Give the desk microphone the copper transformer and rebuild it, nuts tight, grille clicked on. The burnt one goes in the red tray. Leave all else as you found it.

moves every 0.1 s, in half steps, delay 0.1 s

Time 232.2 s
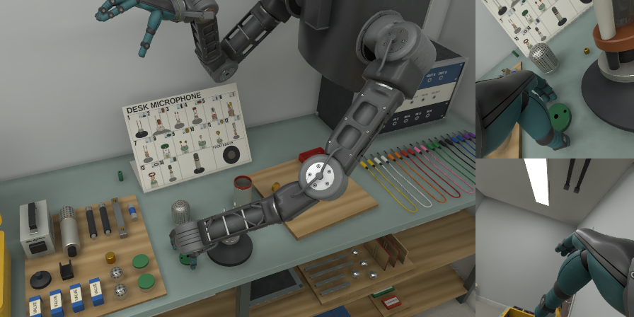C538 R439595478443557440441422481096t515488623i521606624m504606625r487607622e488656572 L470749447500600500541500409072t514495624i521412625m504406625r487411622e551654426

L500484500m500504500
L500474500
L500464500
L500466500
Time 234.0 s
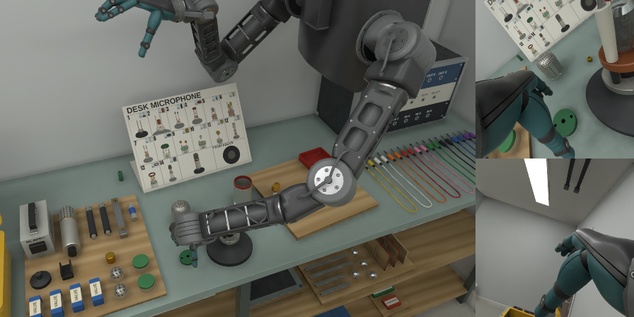C538 R439595478443557440441422481096t515488623i521606624m504606625r487607622e488656572 L470742447500600500541500409071t515512623i516397624m506457577r490461571e555653420

hold
L500498500t500486502i500508501
L500492500t500483502i500512501
L500484500t500485501
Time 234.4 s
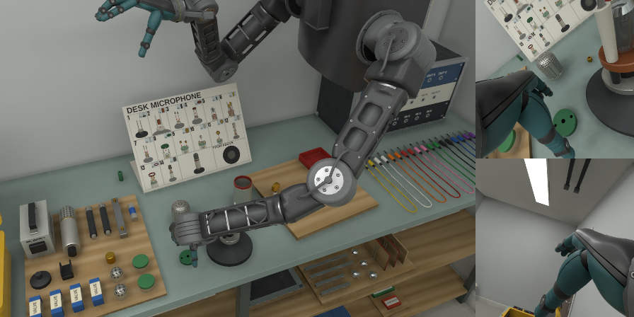C538 R439595478443557440441422481096t515488623i521606624m504606625r487607622e488656572 L470742447500600500541500409067t515510623i515400625m506456574r490460566e555652420

L502474499500498500500t500489500
L504468499500496500500t500489500i500506499
L506458500500494500500t500487500i500509500
L508452503501492502500t500489500i500510500
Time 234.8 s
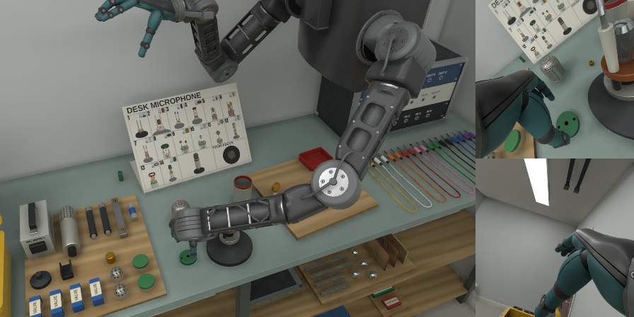C538 R439595478443557440441422481096t515488623i521606624m504606625r487607622e488656572 L470737447500600500543500409043t515491625i515411626m506456574r490460566e557651417

L512444504503492501500t500491500i500510500
L517440504503490501500t500492500i500511500e531478458
L519438504502490499500t500491500i500512500
L521438505502490499500i500510500
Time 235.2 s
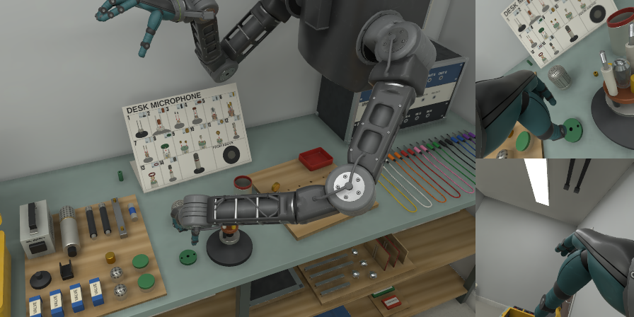C538 R439595478443557440441422481096t515488623i521606624m504606625r487607622e488656572 L472726448499600501548501412024t515479625i515424626m506456574r490460566e564648410

L526438505503490501500t500496499i500507499m500500499r500500499
L530440506503490501500t500496499i500505499m501500500r500501500
L535442508503490501500t500495499i500507499m500500499r500500499
L536444510502490499500t500501500i499500500m500500501r500500501
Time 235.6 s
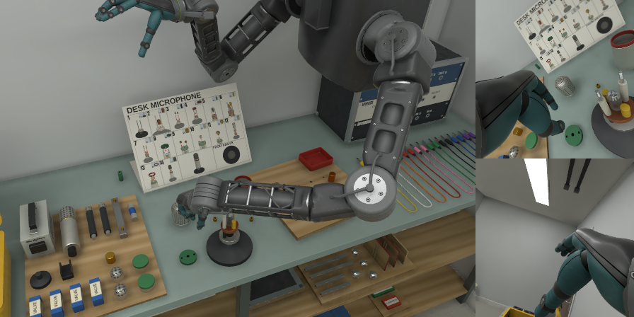C538 R439595478443557440441422481096t515488623i521606624m504606625r487607622e488656572 L477712449498600502555502416010t515471624i516435625m507456574r490460566e573643401

L538446511502490499500t500499500i500502500
L540450510502490499500t500501500i500499500
L542458509503492501500t500497499i500504499m500500499r500500499
L542466509503492501500t501492498i501509498m500500497r500500497
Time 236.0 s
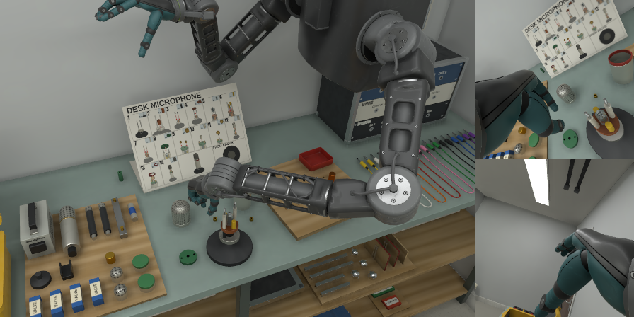C538 R439595478443557440441422481096t515488623i521606624m504606625r487607622e488656572 L484703451498600502560503420008t515470624i515437625m506456574r490460566e580639397

L540476510500494500500t501487497i502513496
L536486510500494500500t500502501i500496501m500500499r500500499
L526498507i499491502m500500502r500500502
L519510504502496499500
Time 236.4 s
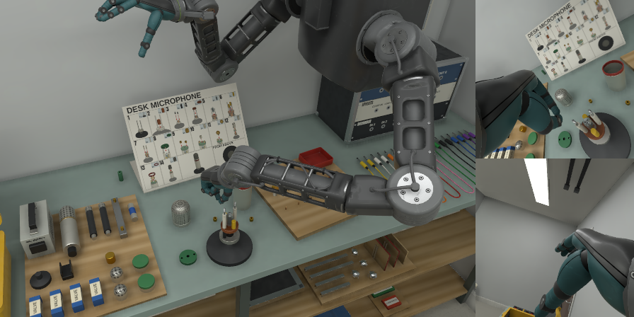C538 R439595478443557440441422481096t515488623i521606624m504606625r487607622e488656572 L492697453497600503564504423000t516462622i517446623m506456572r490460564e587636393

L512514504
L507516502
L503516501
L500514500
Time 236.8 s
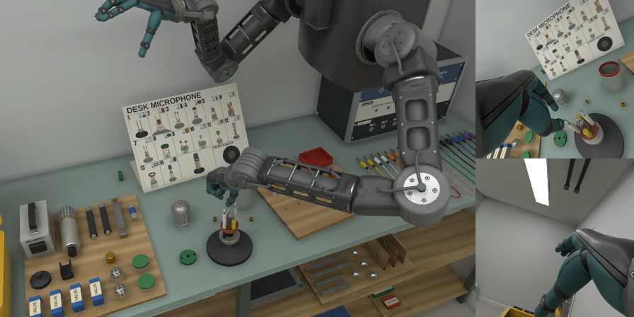C538 R439595478443557440441422481096t515488623i521606624m504606625r487607622e488656572 L495700453497600503565505424008t515469624i516437625m506456574r490460566e590636393

L500508500
hold
hold
L500508500
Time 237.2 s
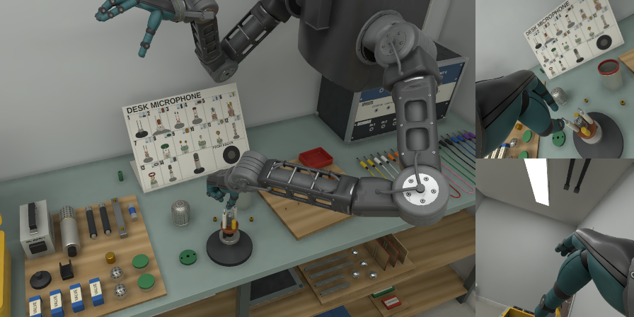C538 R439595478443557440441422481096t515488623i521606624m504606625r487607622e488656572 L495701453497600504565505424008t515470624i516437625m506456574r490460566e590636394

L499518498
L497534499501498502500
L497542499
L498546501
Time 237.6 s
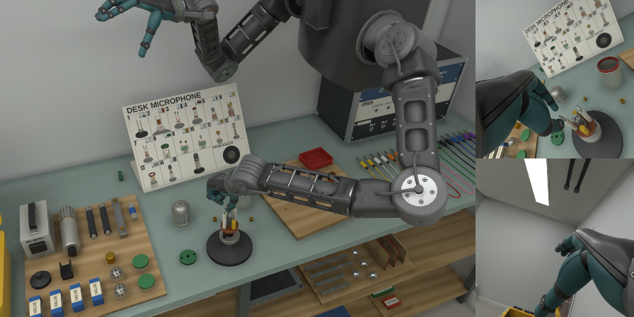C538 R439595478443557440441422481096t515488623i521606624m504606625r487607622e488656572 L495705453497600504566505425008t515470624i516437625m506456574r490460566e590638394

L498542501
L500534500
L500522500
L500510500
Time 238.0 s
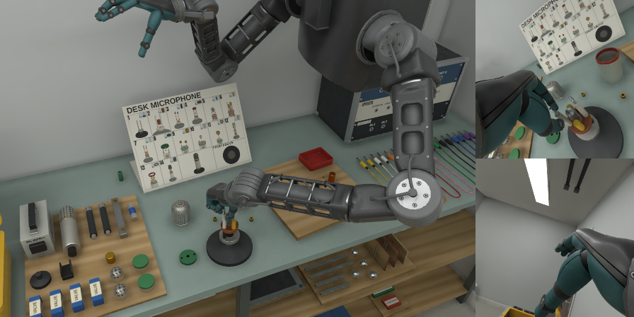C538 R439595478443557440441422481096t515488623i521606624m504606625r487607622e488656572 L495714453496600504566505425008t515470624i516437625m506456574r490460566e589641397

hold
hold
L502500499
L503500501
hold
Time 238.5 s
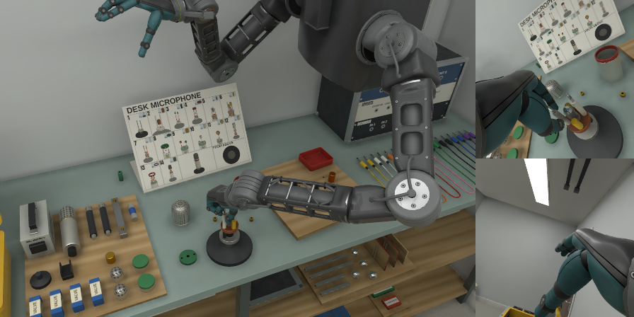C538 R439595478443557440441422481096t515488623i521606624m504606625r487607622e488656572 L495714453496600504566505425008t515470624i516437625m506456574r490460566e589641397

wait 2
Lt500496500i500504500
hold
Lt500496500i500504500
Lt499496500i500504500
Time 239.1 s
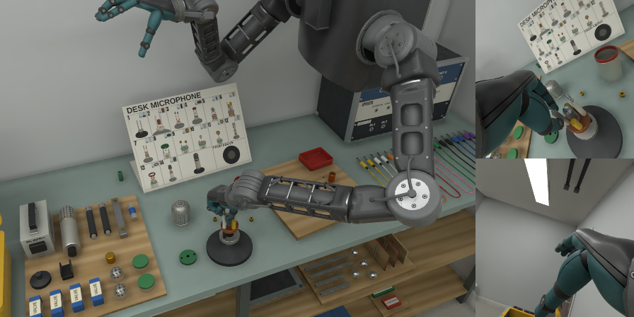C538 R439595478443557440441422481096t515488623i521606624m504606625r487607622e488656572 L495714453496600504566505425003t515466624i516440625m506456574r490460566e589641397

Li500504500
Lt500501500i500501500
Lt501496499i501504499m500500499r500500499
Lt501493498i501506498m500500497r500500497
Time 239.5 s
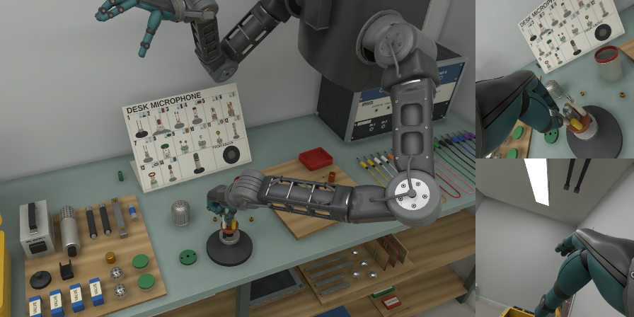C538 R439595478443557440441422481096t515488623i521606624m504606625r487607622e488656572 L495714453496600504566505425001t515465625i516442626m506456574r490460566e589641397

Li501506498
Lt501492498i501507498m500500497r500500497
Lm500500497r500500497
Lm500500497
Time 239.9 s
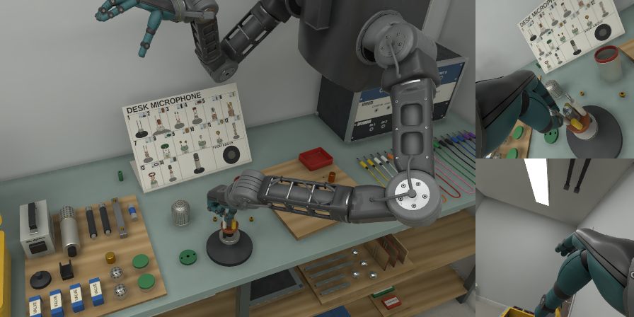C538 R439595478443557440441422481096t515488623i521606624m504606625r487607622e488656572 L495714453496600504566505425000t515464624i516443625m506456571r490460563e589641397

Lm500500497r500500497
L502498499
L502484499m500500497r500499498
L500464500
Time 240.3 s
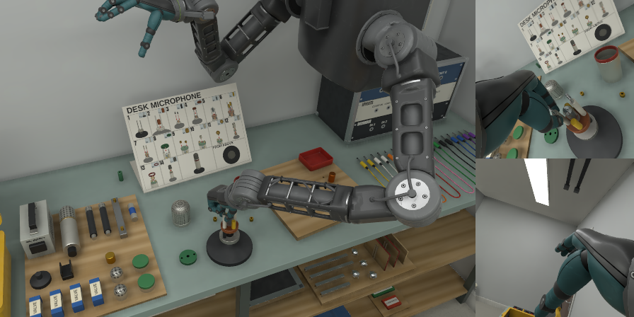C538 R439595478443557440441422481096t515488623i521606624m504606625r487607622e488656572 L495714453496600504566505425000t515464624i516442626m507456568r490460559e589641397

L500444500
L500432500m500499499r500499499e501470480
L499428498
L502426499
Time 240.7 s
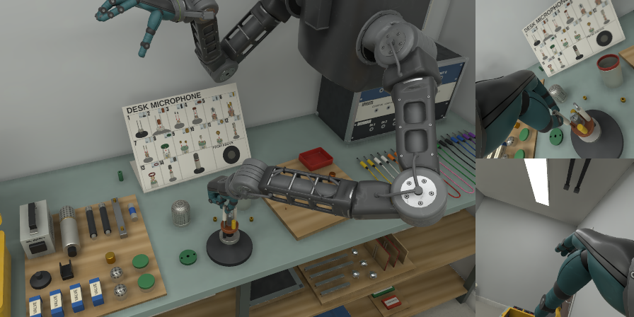C538 R439595478443557440441422481096t515488623i521606624m504606625r487607622e488656572 L495704453496600504566505425000t516464624i516442626m507456565r490458558e590637394

L506424504
L513424512
L529442525
L545468538500498500500
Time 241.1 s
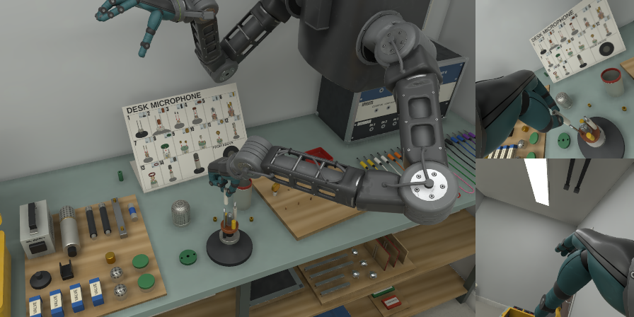C538 R439595478443557440441421481096t515488623i521606624m504606625r487607622e488656572 L496689454496600504566505425000t516464624i516442626m507455565r490458558e591632391

L561510552
L565544558500498500500
L562572555
L553588548500498500500
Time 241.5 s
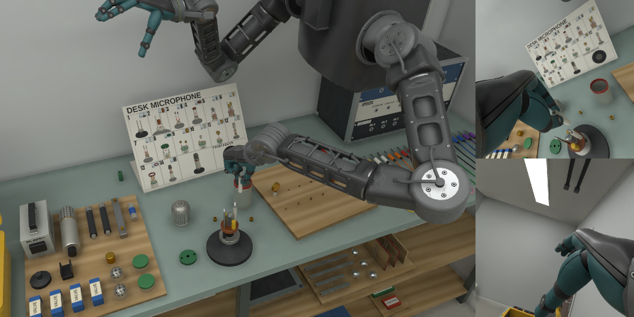C538 R439595478443557440441422481096t515488623i521606624m504606625r487607622e488656572 L507689464496600503567505426000t516464624i516442626m507455565r490458558e596632391

L542600537500496500500
L533608530
L524612523500498500500
L517614517500498500500
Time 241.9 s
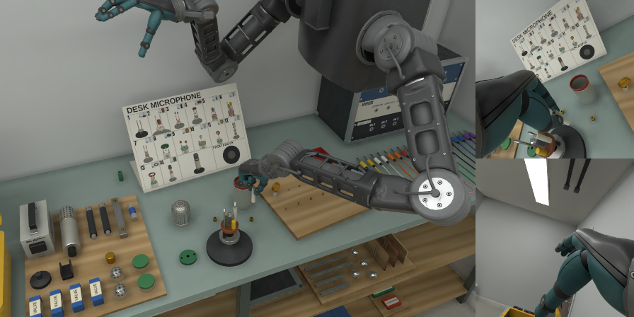C538 R439595478443557440441422481096t515488623i521606624m504606625r487607622e488656572 L516709472496600503568505427000t516464624i516442626m507455565r490458558e600640396

L511610511500498500500
L507602506500498500500
L503576503500498500500
L500548500
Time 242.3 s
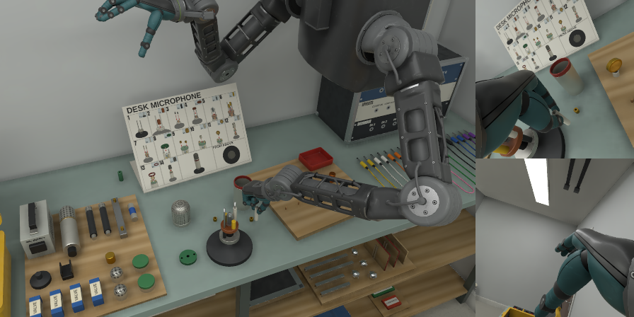C538 R439595478443557440441422481096t515488623i521606624m504606625r487607622e488656572 L519731475496600503569505428000t516464624i516442626m507455565r490458558e600648402

L500522500
hold
hold
hold
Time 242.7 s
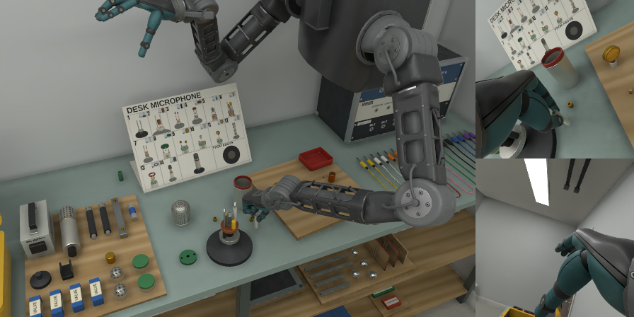C538 R439595478443557440441422481096t515488623i521606624m504606625r487607622e488656572 L520737475496600503569505428000t516464624i516442626m507455565r490458558e600651404

L499500498
L499504498
L499506498t499494498i501508497
L500508500
L501508502
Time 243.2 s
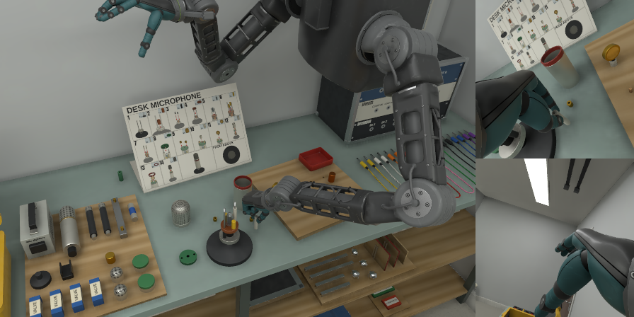C538 R439595478443557440441422481096t515488623i521606624m504606625r487607622e488656572 L520738475496600503569505428000t516464624i516443625m507455565r490458558e600651404

L501510502
L500510500
hold
L498504501
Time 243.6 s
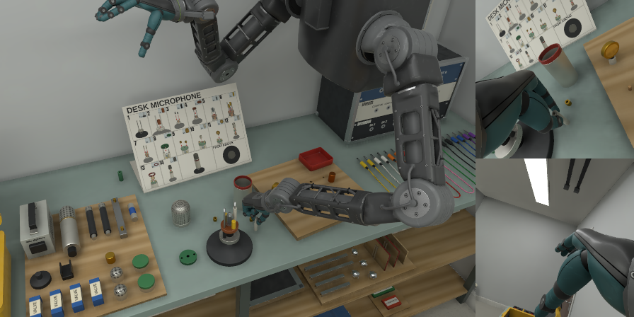C538 R439595478443557440441422481096t515488623i521606624m504606625r487607622e488656572 L520740475496600503569505428000t515464624i516443625m507455565r490458558e599652405

L498504501
L500506500
L502508499
L500500500
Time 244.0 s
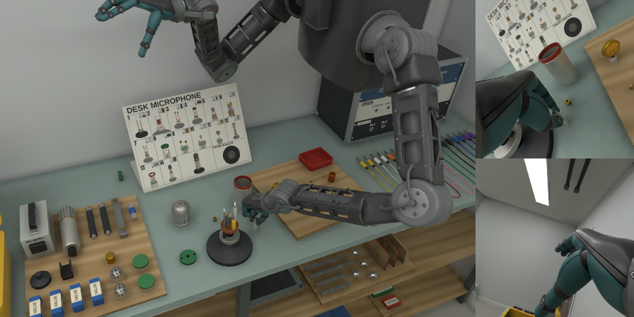C538 R439595478443557440441422481096t515488623i521606624m504606625r487607622e488656572 L519741475496600503569505428000t515464624i516443625m507455565r490458558e599652405

hold
hold
Lt501493498i501506498
hold
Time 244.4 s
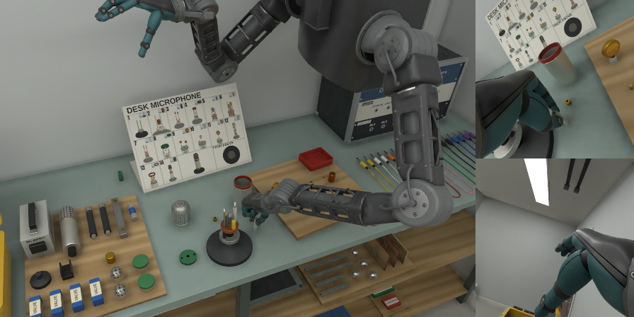C538 R439595478443557440441422481096t515488623i521606624m504606625r487607622e488656572 L519741475496600503569505428000t515464624i516443625m507455565r490458558e599652405

L502500499
Lt501496499i501503499
Lt500499500i500501500
Lt500502500i500498500
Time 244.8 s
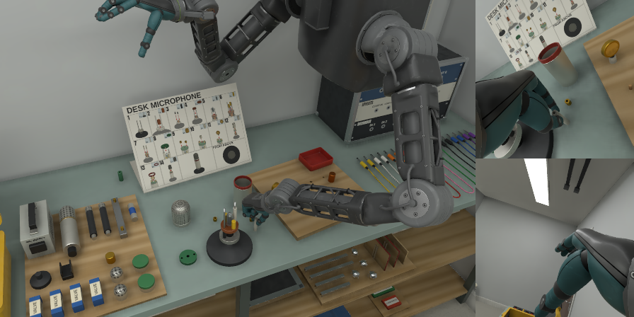C538 R439595478443557440441422481096t515488623i521606624m504606625r487607622e488656572 L520741475496600503569505428001t516464624i516443625m507455565r490458558e599652405

Lt499504500i499496500
Lt499504500
Lt500503500
Li500498500m500502503r500501504
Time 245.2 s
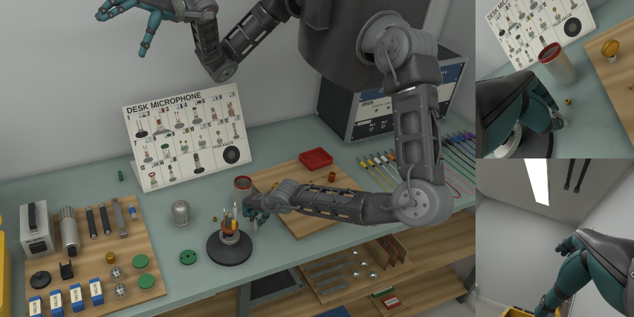C538 R439595478443557440441422481096t515488623i521606624m504606625r487607622e488656572 L520741475496600503569505428007t515469624i515439625m507455565r490458558e599652405

Lm500500504r500501505
L500492500m500499504r500502506
L500476500i500499500m500499504r500501505
L499454498t500501500
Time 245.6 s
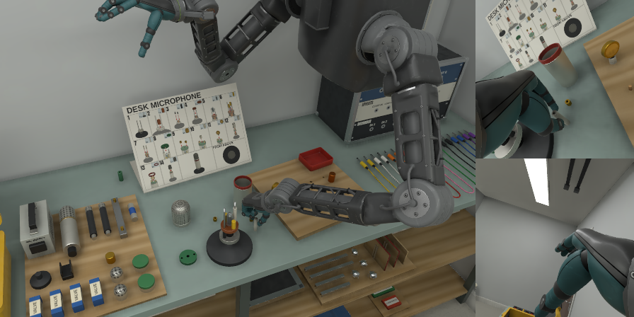C538 R439595478443557440441422481096t515488623i521606624m504606625r487607622e488656572 L520739475496600503569505428008t515469624i516437625m507455570r490460564e600651405

L499426498
L495406493500502500500m499500502
L487394488500504500500
L477394479500504500500
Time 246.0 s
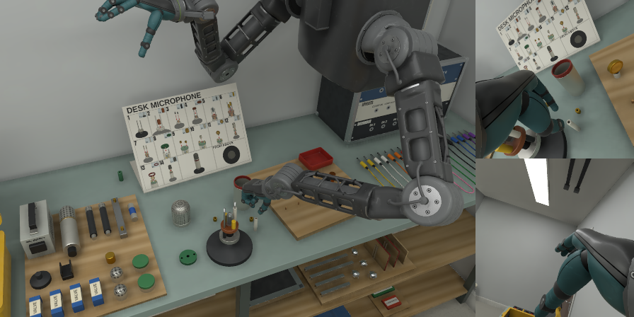C538 R439595478443557440441422481096t515488623i521606624m504606625r487607622e488656572 L519724474496600503569505428009t515470624i516437625m506455572r490460566e601647401

L468398472500504500500m500501501
L459410460
L447422452499504498500m500501501
L445442451m500500501
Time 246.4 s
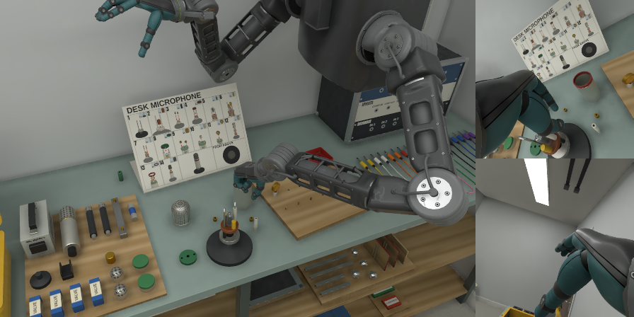C538 R439595478443557440441421481096t515488623i521606624m504606625r487607622e488656572 L510702466496600503567505426008t515470624i516437625m506456573r490460566e597636393

L451468457502504499500m500500501
L467494470
L483514485
L494520496
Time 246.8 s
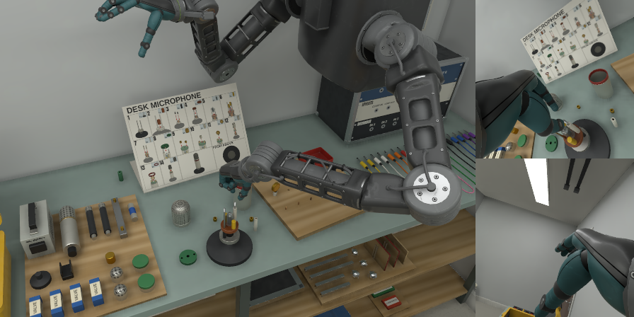C538 R439595478443557440441421481096t515488623i521606624m504606625r487607622e488656572 L503699459496600504566505425008t515470624i516437625m506456574r490460566e594634392

hold
L500504500
hold
hold
L500508500
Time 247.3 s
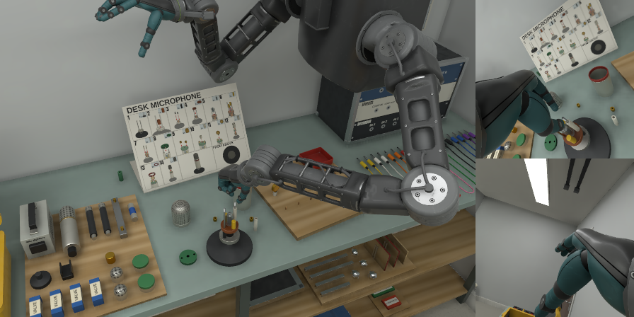C538 R439595478443557440441422481096t515488623i521606624m504606625r487607622e488656572 L502701459496600504566505425008t515470624i516437625m506456574r490460566e594635393

L499518503
L499534503
L497544503
L497548499
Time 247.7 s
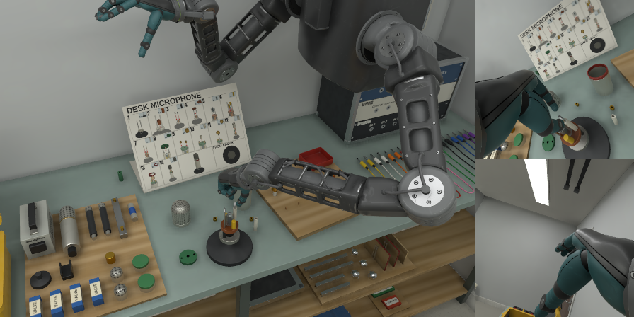C538 R439595478443557440441422481096t515488623i521606624m504606625r487607622e488656572 L502706460497600504566505425008t515470624i516437625m506456574r490460566e593637394

L500544500
L500534500
L500522500
L500510500
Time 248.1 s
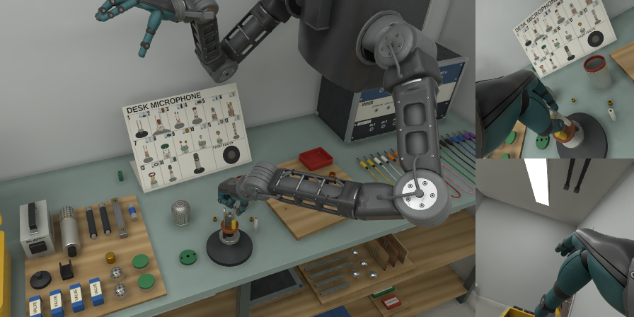C538 R439595478443557440441422481096t515488623i521606624m504606625r487607622e488656572 L502714460497600504566505425008t515470624i516437625m506456574r490460566e592640396

L500504500
hold
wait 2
Lt500495500i500504500
hold
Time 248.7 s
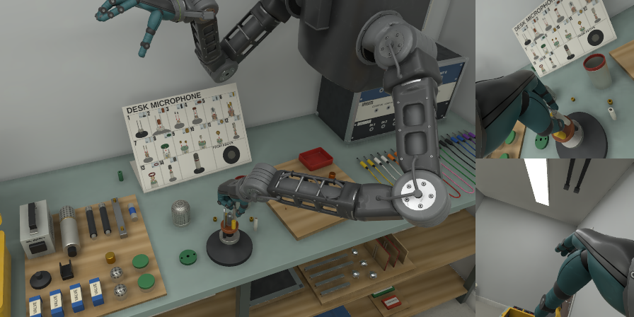C538 R439595478443557440441422481096t515488623i521606624m504606625r487607622e488656572 L502715460496600504566505425008t515470624i516437625m506456574r490460566e592641396

Li500505500
Lt500496500i500505500
Lt500501500i500505500
Lt500499500i500501500
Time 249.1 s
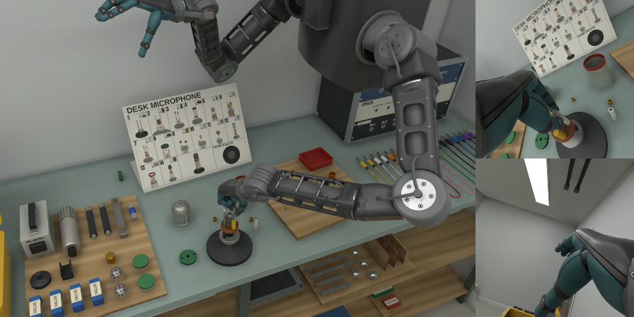C538 R439595478443557440441422481096t515488623i521606624m504606625r487607622e488656572 L502715460496600504566505425002t515466625i516442626m506456574r490460566e592641396

Lt501494498i501505498m500500499r500500499
Lt501491497i501506497m500500497r500500497
Lt501491498i501507498
Lm500500497r500500497
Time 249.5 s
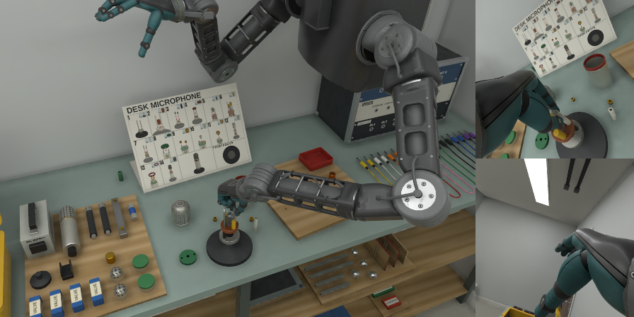C538 R439595478443557440441422481096t515488623i521606624m504606625r487607622e488656572 L502715460496600504566505425000t515465624i516443625m506456573r490460565e592641396

Lt501494498i501506498m500500497r500500497
Lt501496499i501504499m500500497
Lm500500497r500499498
L500498500
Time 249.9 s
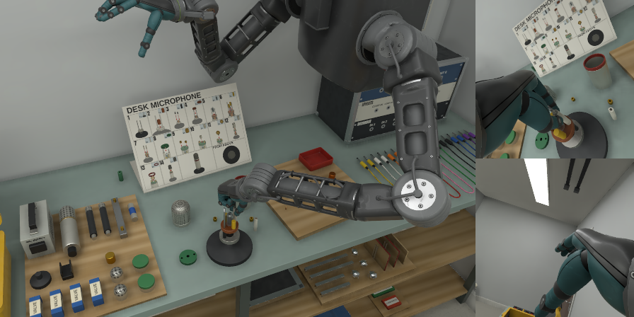C538 R439595478443557440441422481096t515488623i521606624m504606625r487607622e488656572 L502715460496600504566505425000t515465624i516443625m506456569r490460561e592641396

L500484500r500499500
L502466499
L502446499
L501434502
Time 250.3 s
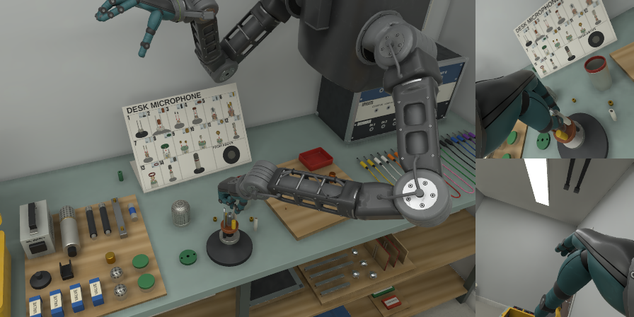C538 R439595478443557440441422481096t515488623i521606624m504606625r487607622e488656572 L502711460496600504566505425000t515465625i516443626m506456568r490459560e593639395

L501428502
L501430502499500498500
L501438504499498498500
L501450513500496500500
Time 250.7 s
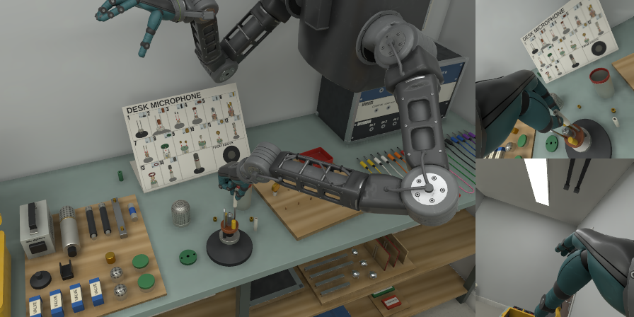C538 R439595478443557440441422481096t515488623i521606624m504606625r487607622e488656572 L502698460497600504566505425000t515465624i516443626m506456568r490459560e593635392

L504482533500492500500
L505516552500488500500
L504552567500482500500
L503576569500476500500
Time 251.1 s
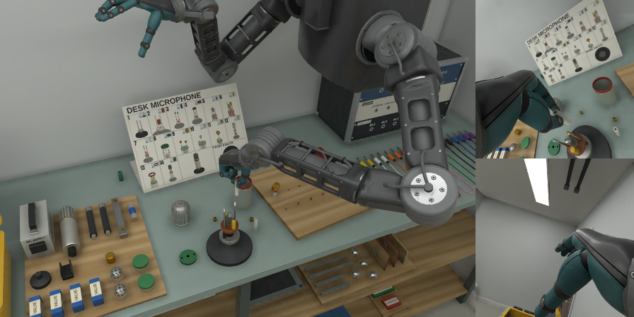C538 R439595478443557440441422481096t515488623i521606624m504606625r487607622e488656572 L503693466497600503570505428000t515465624i516443626m506456568r490459560e592636393

L503592563500474500500
L504600556501474502500
L504606544499474503500t500494498i500505498
L502608533501476502500t501493498i501506498
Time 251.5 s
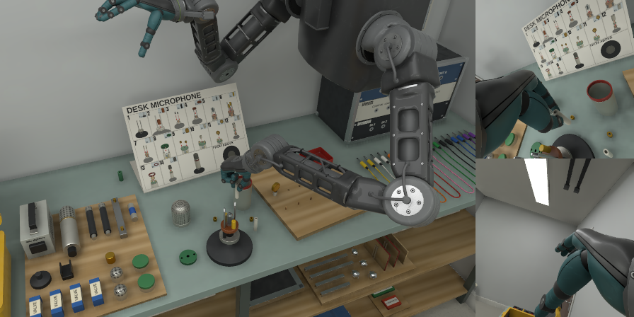C538 R438595478443557440441422481096t515488623i521606624m504606625r487607622e488656572 L503710479496600503581505441000t515465624i516443626m506456568r490459560e592651404

L500604522500478500500t501492498i501507498m500500499r500500499
L498594511500480500500i501508498m500500498r500499498e514540553
L500570506498486501500e508526538
L501546502m500500498r500499498
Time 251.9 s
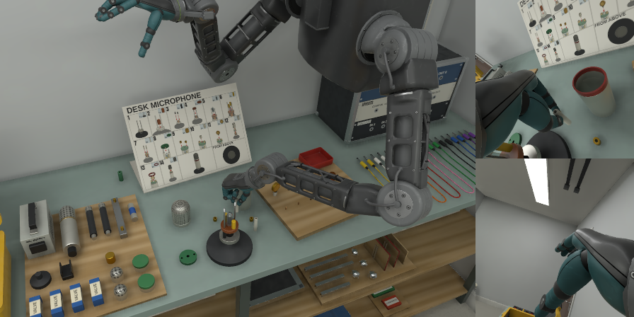C538 R439595478443557440441422481096t515488623i521606624m504606625r487607622e488656572 L504731484496600502589505454000t515464624i516443626m506456567r490458559e595661416

hold
L500506500t501494498i501505498
L500500500t501495499i501504499m500500501r500501501
Lm500500502r500501502
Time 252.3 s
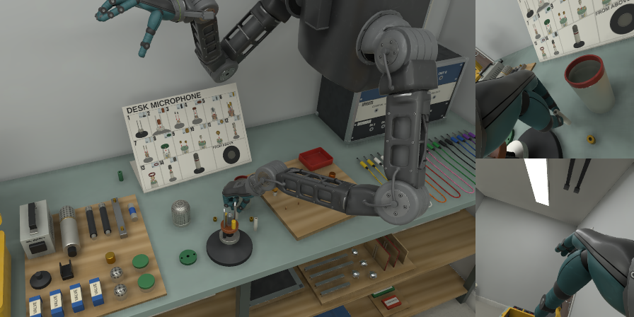C538 R439595478443557440441422481096t515488623i521606624m504606625r487607622e488656572 L504737484496600502590505457000t515464624i516444626m506456565r490457557e596663419

Lt500495499
Li500505498m500500502r500500502
L502500499501500502500
L506496498503500507500
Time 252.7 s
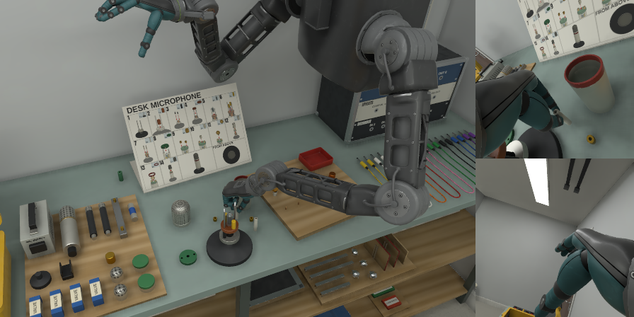C538 R439595478443557440441422481096t515488623i521606624m504606625r487607622e488656572 L504737484496600502590505457000t515464625i516443626m506456567r490458559e596663419

L512494498505500513500
L510494498
hold
hold
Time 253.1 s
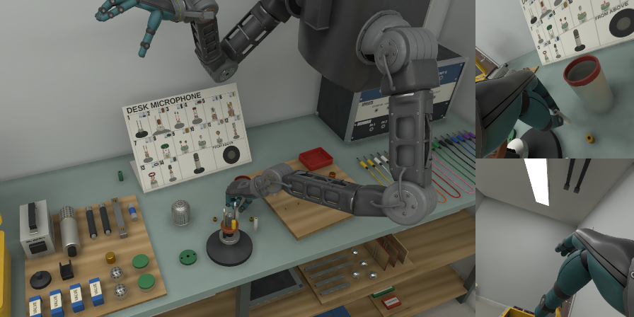C538 R439595478443557440441422481096t515488623i521606624m504606625r487607622e488656572 L506737484490599504589511457000t515464625i516443626m506456568r490458560e600663418

hold
hold
L500502500
L500506500
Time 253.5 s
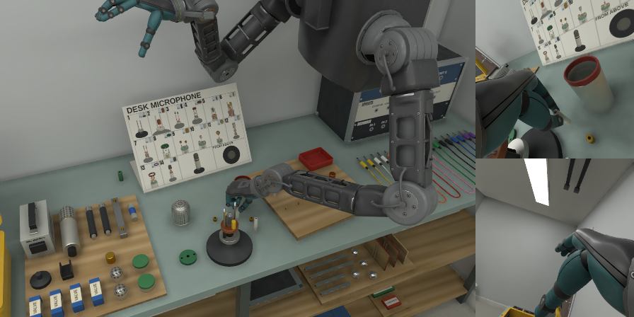C538 R439595478443557440441422481096t515488623i521606624m504606625r487607622e488656572 L505736484490599504589511457000t515464625i516443626m506456568r490458560e600663418

L500510500
L500512500
L500510500
L500508500
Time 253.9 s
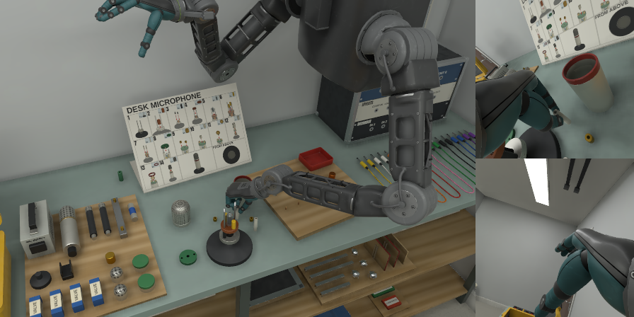C538 R439595478443557440441422481096t515488623i521606624m504606625r487607622e488656572 L505738484489599504589511457000t515464625i516443626m506456568r490458560e600663419

L500506500
L500506500
L500506500
L500508500
